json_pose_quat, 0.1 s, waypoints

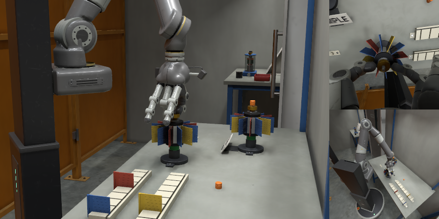R 288 -279 1009, 0 0 -100, -80 -60 0, 38, tips 0 -32 158, 30 124 157, 0 29 160, -30 125 156. Base. Camera -358 -1433 1296, 46 87 -20, 88 -47 0
{"arm": {"position": [0.288, -0.279, 1.009], "rotation": [0.001, 0.895, -0.446, -0.001], "gripper": 0.038, "thumb": [0.000, -0.032, 0.158], "index": [0.030, 0.124, 0.157], "middle": [0.000, 0.029, 0.160], "ring": [-0.030, 0.125, 0.156]}, "base": [0.000, 0.000, 0.000]}

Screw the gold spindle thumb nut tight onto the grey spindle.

{"arm": {"position": [0.289, -0.279, 1.010], "rotation": [0.001, 0.992, -0.125, 0.000], "ring": [-0.030, 0.125, 0.157]}}
